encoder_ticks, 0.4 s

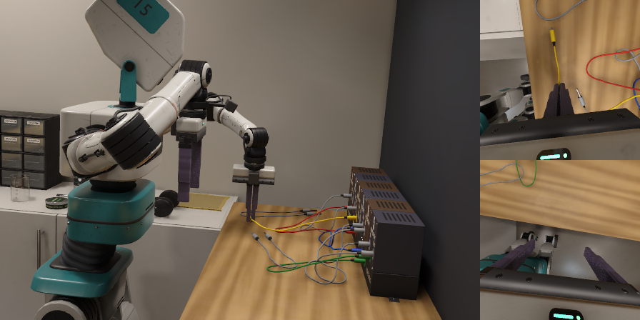R joints 113 57 -71 129 -54 110 -100, 280 -220 244, 0 0 -100, 0 -100 0, 128. L joints 111 57 -116 117 -86 82 -28, 399 277 49, -1 8 -100, 100 7 0, 3. Torso joints 387. Base. Camera 486 -1492 552, -7 98 -18, 99 9 6
3337,2700,1237,3514,1429,3298,912,128,3306,2699,733,3383,1071,2980,1724,3,387,0,0,2048

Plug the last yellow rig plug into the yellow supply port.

3337,2700,1236,3514,1429,3298,912,128,3291,2692,730,3384,1060,2964,1733,22,387,0,0,2048
